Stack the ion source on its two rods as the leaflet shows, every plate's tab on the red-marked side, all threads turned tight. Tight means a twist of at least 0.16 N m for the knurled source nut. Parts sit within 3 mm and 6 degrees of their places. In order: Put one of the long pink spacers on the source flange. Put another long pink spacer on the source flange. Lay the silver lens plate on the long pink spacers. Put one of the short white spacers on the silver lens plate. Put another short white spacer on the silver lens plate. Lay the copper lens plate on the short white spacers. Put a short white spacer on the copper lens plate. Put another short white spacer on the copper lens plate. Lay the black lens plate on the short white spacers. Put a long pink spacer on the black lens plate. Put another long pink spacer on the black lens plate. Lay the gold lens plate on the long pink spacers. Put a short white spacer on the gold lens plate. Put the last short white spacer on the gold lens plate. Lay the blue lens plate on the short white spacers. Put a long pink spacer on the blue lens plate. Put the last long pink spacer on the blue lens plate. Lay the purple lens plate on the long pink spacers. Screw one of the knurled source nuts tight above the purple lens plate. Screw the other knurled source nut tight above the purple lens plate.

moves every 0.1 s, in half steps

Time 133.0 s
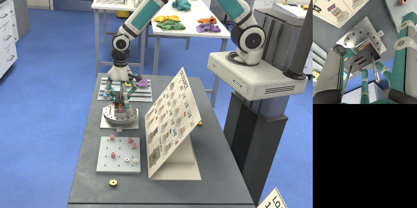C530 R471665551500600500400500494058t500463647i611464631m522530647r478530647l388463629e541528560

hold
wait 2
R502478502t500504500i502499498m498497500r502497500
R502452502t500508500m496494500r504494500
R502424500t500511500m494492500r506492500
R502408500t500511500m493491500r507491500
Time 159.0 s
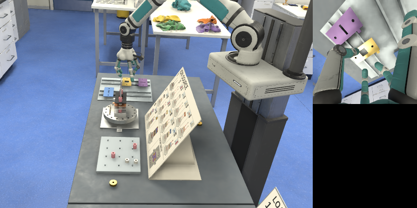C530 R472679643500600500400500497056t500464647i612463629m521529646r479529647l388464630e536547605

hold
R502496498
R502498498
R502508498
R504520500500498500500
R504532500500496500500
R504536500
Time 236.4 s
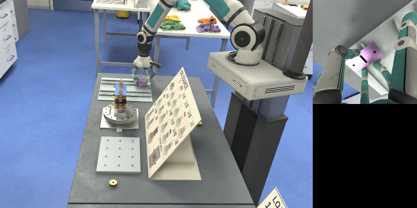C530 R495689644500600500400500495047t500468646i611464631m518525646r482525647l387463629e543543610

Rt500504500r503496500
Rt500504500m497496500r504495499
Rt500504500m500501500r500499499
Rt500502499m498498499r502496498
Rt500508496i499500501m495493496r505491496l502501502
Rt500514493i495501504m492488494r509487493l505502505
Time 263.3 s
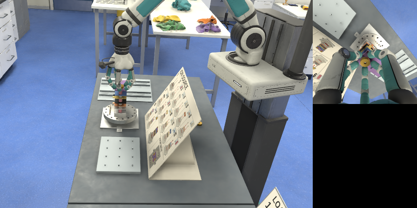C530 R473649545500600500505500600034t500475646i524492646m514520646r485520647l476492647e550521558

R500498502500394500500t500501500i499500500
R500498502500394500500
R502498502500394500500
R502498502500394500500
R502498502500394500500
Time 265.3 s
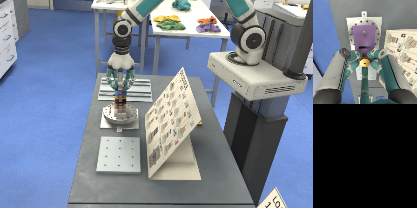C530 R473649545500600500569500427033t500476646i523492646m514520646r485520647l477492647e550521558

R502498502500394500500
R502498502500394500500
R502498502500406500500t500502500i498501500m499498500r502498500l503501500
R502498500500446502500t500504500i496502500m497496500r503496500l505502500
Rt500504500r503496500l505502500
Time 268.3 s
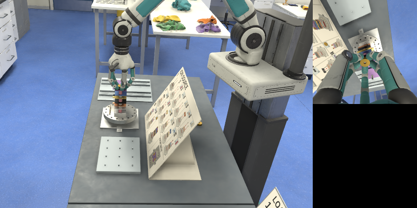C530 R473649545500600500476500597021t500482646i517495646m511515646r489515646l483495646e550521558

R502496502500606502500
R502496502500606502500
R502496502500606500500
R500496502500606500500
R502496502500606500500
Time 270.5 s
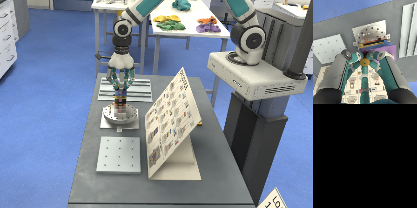C530 R473648545500600500586500551024t500480646i519494646m512516646r488516647l481494647e550521558

R502498502500398500500t500496499i503499499m503503499r498503499l497499499
R502500502500394500500t500497499l497499499
R502500502500394500500t500498500i502499500m501502500
R502498502498394500500t500499501i502499501l497499501
R502498502498394500500m500501501
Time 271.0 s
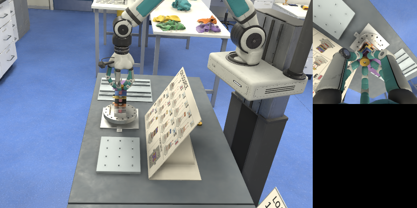C530 R473648545500600500507500600031t500476646i522493646m514519646r486519646l478493646e550521558

R502498502500394500500l499500500
R502498502500394500500
R502498500500394500500
R502498500500394500500
R502498502500392500500
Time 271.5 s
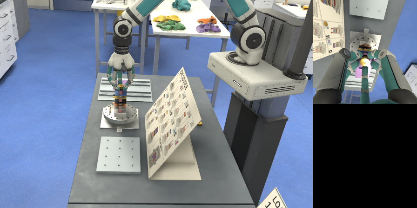C530 R473648545500600500427500568032t500476647i523493647m514520647r486519646l477493646e550520558

R502498502500394500500
R502498502500394500500
R502498502500394500500
R502500502500394500500
R502500502500394500500
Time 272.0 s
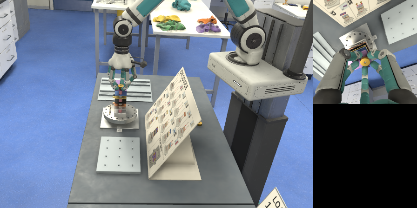C530 R473648545500600500406500467032t500476647i523493647m514520647r486519646l477493646e550520558

R502498500500394500500
R500498500500394500500
R500498502500394500500
R502498502500394500500
R502498502500394500500
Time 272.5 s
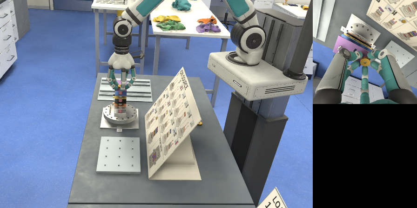C530 R473648545500600500476500403032t500476647i523493647m514520647r486519646l477493646e550520558

R502498502500394500500
R502498502500394500500
R502498502500394500500
R502498500500394500500
R502498500500394500500
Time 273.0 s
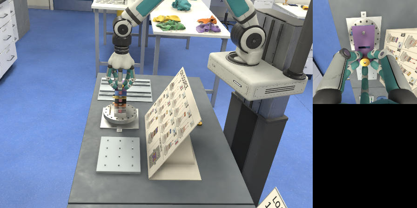C530 R473648545500600500567500426032t500476647i523493647m514520647r486519646l477493646e550521558

R502498502500394500500
R502498502500394500500
R502498502500422500500t500504500i496501500m498497500r501498500l503501500
R502498502500464502500t500505500i495501500m497496500r502497500l504501500
Rt500505500m497496500l504501500
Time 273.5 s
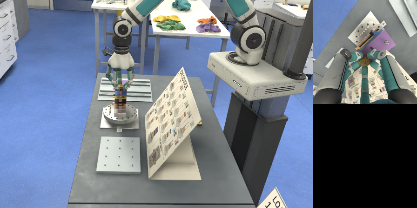C530 R473648545500600501600500491030t500478647i522493647m513519647r487519646l478493646e550520558

Rt500505500i495502500m497496500r502497500l504501500
R502500502498530500500t500501500i495502500m497496500r502497500l504501500
R502500500498572500500t500502499i499500499m499499499r499500500l501500500
R502500500500598500500t500505497i494502496m496495496r503495497l506501497
R502500500500604500500t500509495i489504493m493491493r506491494l511503494
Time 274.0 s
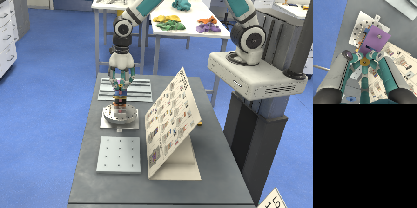C530 R473648545500600500587500451023t500481647i518494647m512515647r488516646l481494647e550520558

R502498500500606500500t500512494i485506491m490487491r509488492l515504491
R502498502500606500500m490488492
R502498502500606500500m490489492
R502496500500606500500
R502496500500606500500m489489492l514502492
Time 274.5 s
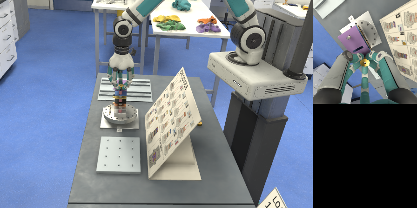C530 R473649545500600500507500400020t500482646i516494646m511514646r489515646l482495646e550520558

R500496502498606500500
R500496502498606500500
R500496502500606500500
R500496502500606500500
R500496502500606500500
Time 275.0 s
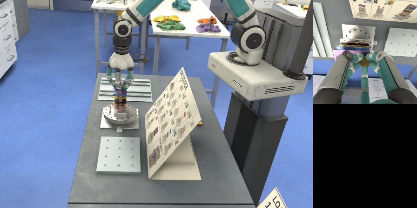C530 R473649545500600500421500439021t500482646i516494646m511514646r489515645l482495646e550521558

R502496502500606500500
R502496502500606500500
R502496502500606502500
R502496502500606502500
R502496502500606500500m488490492l514501492
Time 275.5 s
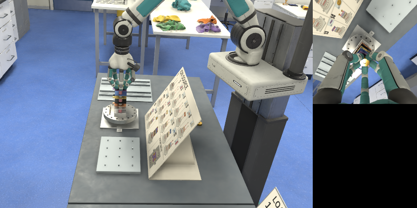C530 R473649545500600500405500532021t500482646i516495646m511514646r489515646l482495646e550520558

R502496502500606500500
R502496504500606500500
R502496504500606500500
R502496504500606500500
R502496502500606500500
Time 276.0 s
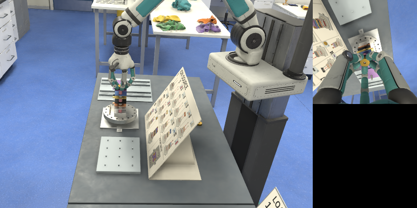C530 R473649545500600500474500597021t500482646i516495646m510515646r488515646l482494646e550521558

R504496502500606500500
R504496502500606500500
R504496502500606500500i487505493r510490493l514503493
R504496502500606500500
R504496502500606500500
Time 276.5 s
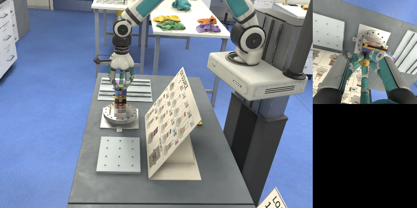C530 R473649545500600500566500575021t500482646i516495646m510515646r489515646l482494646e550521558

R504496502500594500500
R504496502500554500500
R504496500500518500500
hold
hold
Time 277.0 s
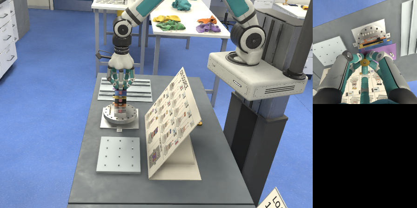C530 R473649545500600500592500539021t500482646i517495646m511515646r489515646l482494646e550521558

Rt500507496i491503495m493493495r506493495l510502495
Rt500502499i498501499m498498499r502498499l502500499
R504496500500500500500t500499500i501500500m500501500r500501500l499500500
R502496500500494500500m500501500r500501500
R502498502500456500500t500499500r499501500l499500500
R502498502500416500500i500500499m500501499
R502498502500398500500t500497499i503499499m502503499r498503499l496499499
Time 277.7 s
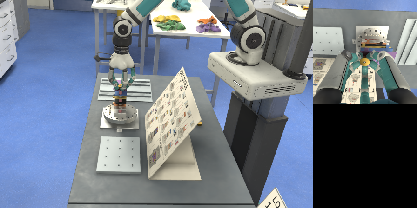C530 R473648545500600500569500573025t500480647i519495646m511517646r487517646l480494646e550520558

R502498500500394500500t500496499i503498499
R502498500500394500500t500497500m502502500r499502500l497499500
R502498502500394500500i503499501m501501501l499499501
R502498502500394500500m501501501r500500501
R502498502500394500500r500500501
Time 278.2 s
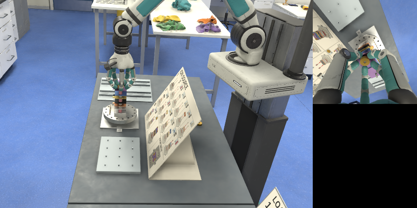C530 R473648545500600500478500597032t500476647i523493646m514519646r486519646l477492646e550520558

R502498502500394500500
R502498502500394500500
R502500502500394500500
R502500502500394500500r500501500
R502498502500394500500
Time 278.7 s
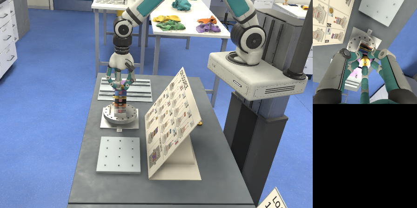C530 R473648545500600500410500544032t500476647i523493647m514520646r486519647l477492646e550520558

R500498500500394500500
R500498500500394500500
R502498502500394498500
R502498502500394500500
R502498502500394500500
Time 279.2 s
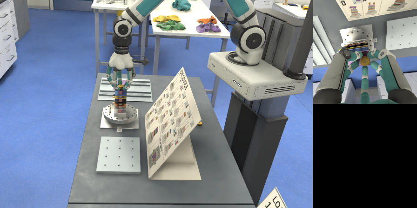C530 R473648545500600500419500441032t500476647i523493647m514520646r486520647l477492646e550520558

R502498502500394500500
R502498502500394500500
R502498502500394500500
R502498500500394500500
R502498500500394500500
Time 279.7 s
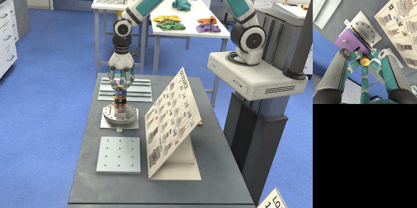C530 R473648545500600500505500400032t500476647i523493647m514520646r486520647l477492646e550521558

R502498502500394500500
R502498502500394500500
R502498502500394500500
R502500502500392500500
R502500502500394500500
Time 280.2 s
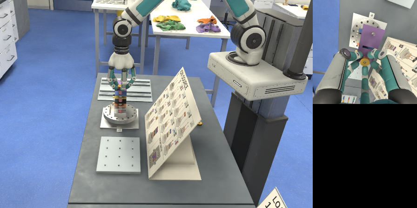C530 R473648545500600500586500449032t500476647i523493647m514520646r486520647l477492646e550521558

R502498502500394502500t500501500r500499500
R502498500498422502500t500504500i496501500m498497500r502497500l503501500
R502498500500464500500t500505500i495501500m498496500r503496500l504502500
R502498502t500505500m497496500r503496500l504502500
R502498502500502500500t500506500i495501500m497496500r503496500l505502500
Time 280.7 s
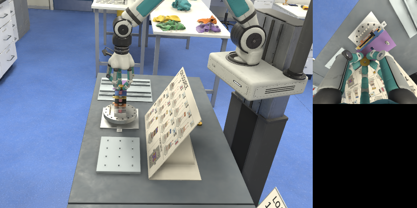C530 R473648545500600500600500492024t500480647i519494647m512516647r488517647l481494647e550520558

R502498502498530500500t500501500i495502500m497496500r503496500l505501500
R502498502500570500500t500502499i499500500m499499500r501499500l501500500
R502500502500598500500t500506496i494503496m496494496r504494496l506501496
R502500500500606500500t500511495i489504493m492490493r507489493l512503493
R502498502500606500500t500513493i485506490m490487490r509486490l516504490
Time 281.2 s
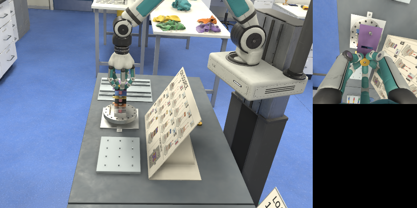C530 R473648545500600500569500427021t500482647i517494646m511515647r490515647l482495646e550521558

R502498502500606500500i486506492l515504492
R502498502500606500500m490488492l515503492
R502496500500606500500t500511494m490489492
R502496500500606500500l515502492
R502496502500606500500
